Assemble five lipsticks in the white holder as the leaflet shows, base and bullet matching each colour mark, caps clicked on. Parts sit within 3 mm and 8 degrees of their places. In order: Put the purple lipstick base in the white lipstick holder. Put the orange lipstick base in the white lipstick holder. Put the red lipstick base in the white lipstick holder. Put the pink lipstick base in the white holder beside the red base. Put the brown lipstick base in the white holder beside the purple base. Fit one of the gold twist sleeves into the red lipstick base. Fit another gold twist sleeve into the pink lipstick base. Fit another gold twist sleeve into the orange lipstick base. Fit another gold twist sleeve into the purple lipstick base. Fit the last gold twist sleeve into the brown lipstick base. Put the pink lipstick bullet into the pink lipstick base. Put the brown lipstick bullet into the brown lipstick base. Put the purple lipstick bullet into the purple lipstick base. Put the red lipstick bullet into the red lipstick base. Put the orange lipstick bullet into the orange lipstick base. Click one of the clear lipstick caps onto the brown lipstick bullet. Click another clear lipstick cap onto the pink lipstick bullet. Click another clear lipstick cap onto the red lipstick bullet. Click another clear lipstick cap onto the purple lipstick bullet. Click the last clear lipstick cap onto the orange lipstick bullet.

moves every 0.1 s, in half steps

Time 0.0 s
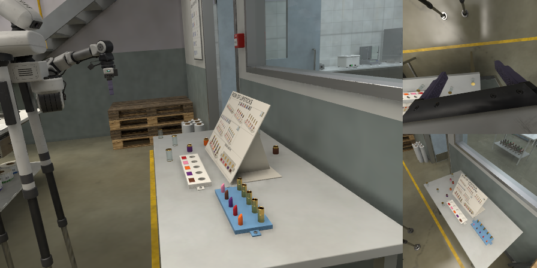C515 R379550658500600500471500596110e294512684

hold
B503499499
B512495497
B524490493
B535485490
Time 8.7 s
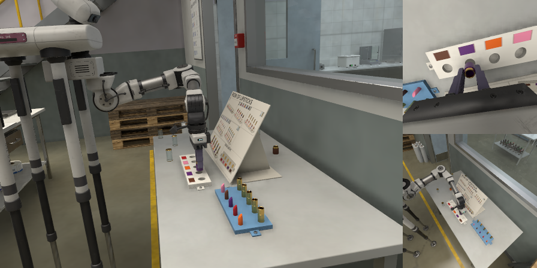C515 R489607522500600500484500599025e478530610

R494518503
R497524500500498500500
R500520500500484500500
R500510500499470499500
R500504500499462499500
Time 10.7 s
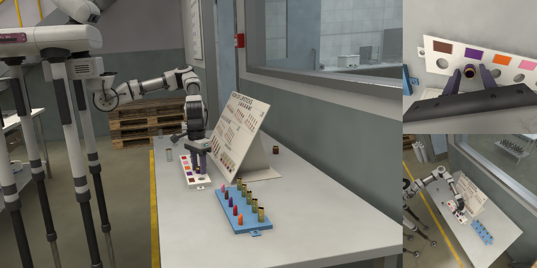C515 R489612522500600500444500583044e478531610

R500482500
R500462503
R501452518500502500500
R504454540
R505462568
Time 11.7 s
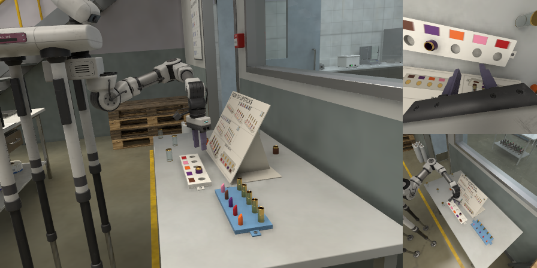C515 R491598553501600500446501584044e463522638

R509490611501502501500
R507490612
R507490612500502500500
R506492611500504500500
R507494609
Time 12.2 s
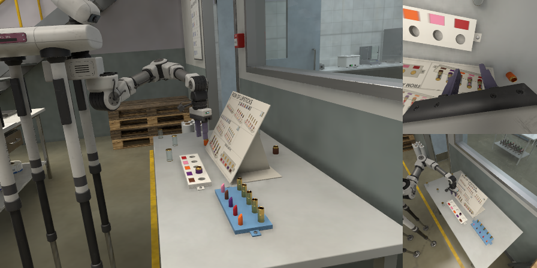C515 R493595582500600499448501586044e444522658

R507494609501502501500
R509498611501502501500
R509502611
R508514607500502500500
R505524595500502500500
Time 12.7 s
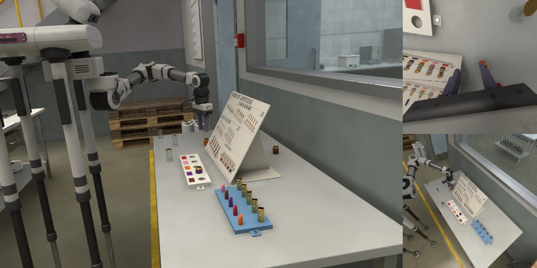C515 R495596610500600499450501587044e426525668

R504536567
R502540538503502500500
R502534514
R501524504
R500514500
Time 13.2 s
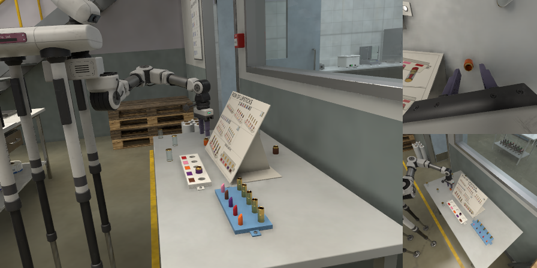C515 R496604620499600500451500587044e422530671

hold
hold
hold
hold
R503502497
R506504497
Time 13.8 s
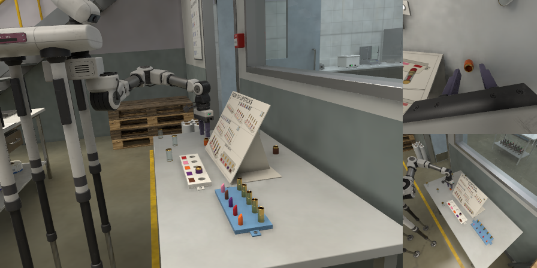C515 R496605620500600500451500587044e422530671

R507508499
R506510497
R503516497
R501522499
R500526500
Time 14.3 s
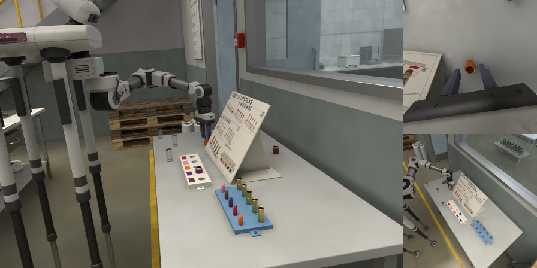C515 R497609619500600500451500587044e424532671

R500526500
R500518500
R500512500
hold
hold
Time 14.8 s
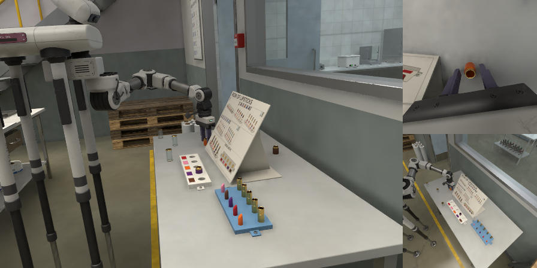C515 R497613619500600500451500587044e425534671

R500500500500500500460
R500500500500500500460
R500500500500500500460
hold
hold
R500500500500500500466
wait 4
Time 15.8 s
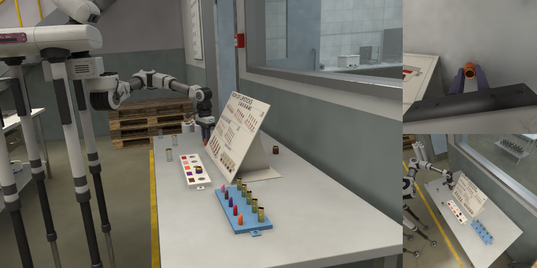C515 R497613619500600500451500587025e425534671

R500478500500504500500
R499454499500506500500
R498428489500508500500
R497414473500510500500
R494424449500510500500
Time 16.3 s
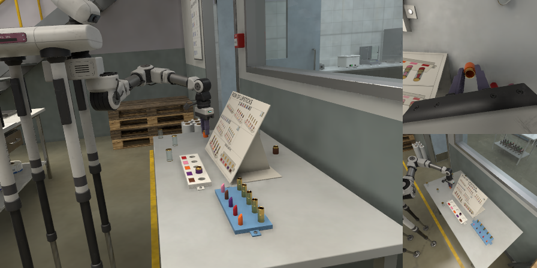C515 R497600617500600500456500590025e424527670

R489448426500510500500
R488478406500510500500
R487500396499510501500
R487512393499510501500
R487514393500510500500
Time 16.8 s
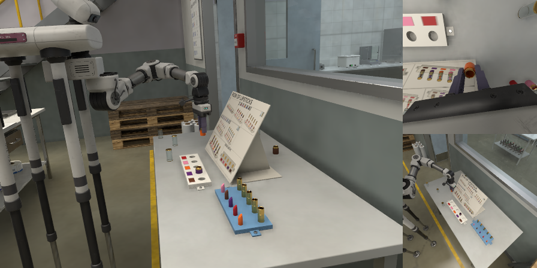C515 R494594596500600500464500593025e436523663

R485514392499510499500
R485514392499510499500
R485514392499510501500
R485514392500510500500
R485514392500508500500
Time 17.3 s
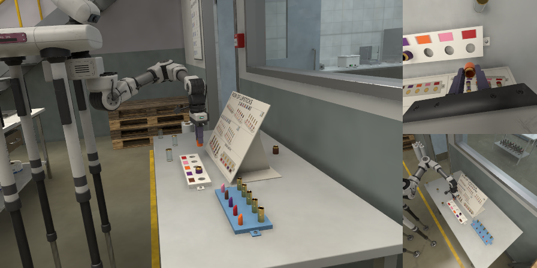C515 R490598565500600500473499596025e455524648

R487514393499510499500
R487516396497510500500
R488520406499510501500
R489524429500510500500
R494526454499510499500
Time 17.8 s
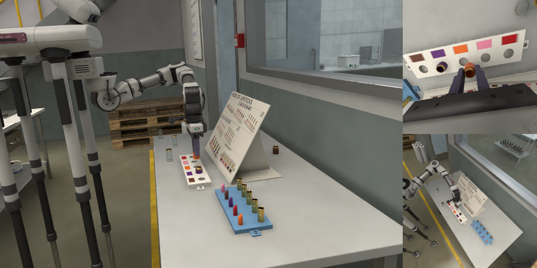C515 R486603540500600500482500598025e470527628

R497524479
R499520493500502500500
R501512499
R500506500
hold
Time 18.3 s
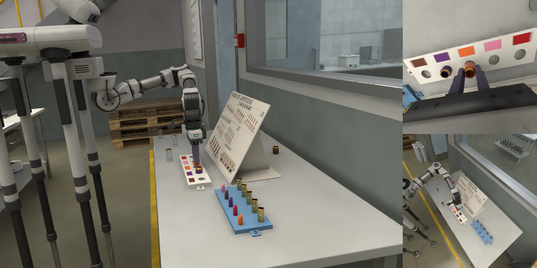C515 R486607537500600500484500599025e472529626

hold
hold
R500502500
R500506500
R500516500
R500522500500498500500
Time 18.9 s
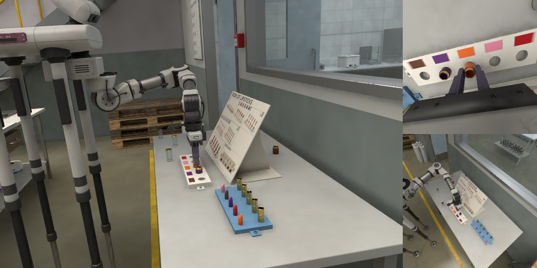C515 R486609537500600500484500599025e472530625

R500518500500484500500
R500508500500470500500
R500504500500462500500
R500504500500460500500
R500506500500460500500
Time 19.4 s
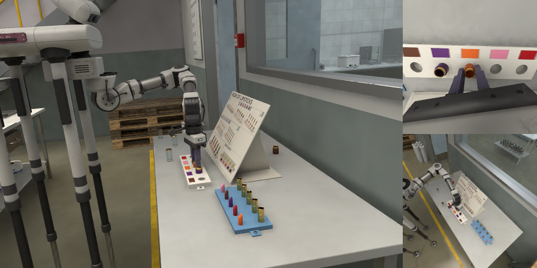C515 R486611537500600500456500590025e473531625

R500506500499462499500
R500504500499476499500
hold
hold
R500502500501500501519
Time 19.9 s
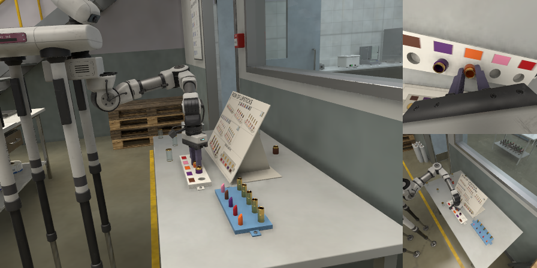C515 R486612537500600500444500583025e473530625

hold
hold
hold
hold
hold
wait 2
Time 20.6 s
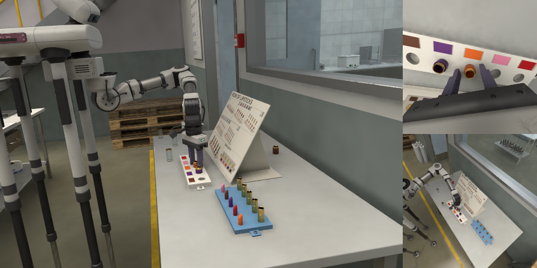C515 R486612537500600500444500583044e473531625

R500482500
R499462501
R502442509499504499500
R505432520500506500500
R511430544500508500500
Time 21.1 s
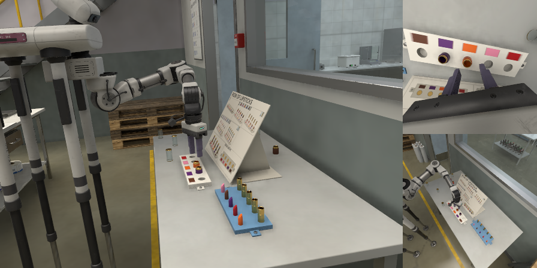C515 R486601539500600500446500584044e470525628

R516434569500510500500
R523444587500510500500
R525456596500508500500
R526468600501508501500
R526474603501510501500
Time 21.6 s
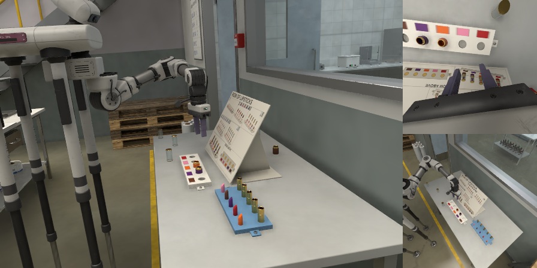C515 R492588561500600500453500588044e456520645

R526478603500510500500
R526480603500508500500
R527482605501508501500
R527482605501510501500
R527482605500510500500
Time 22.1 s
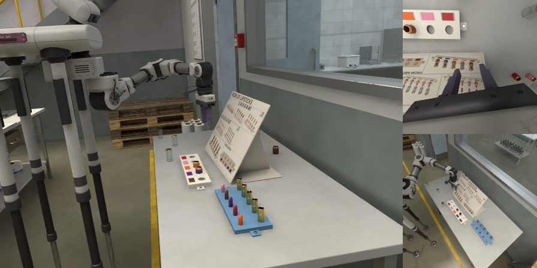C515 R500582591500600499462500592044e441522659

R525482605500510500500
R525482605501508499500
R526482603501508499500
R527486605500510500500
R527492605500510500500
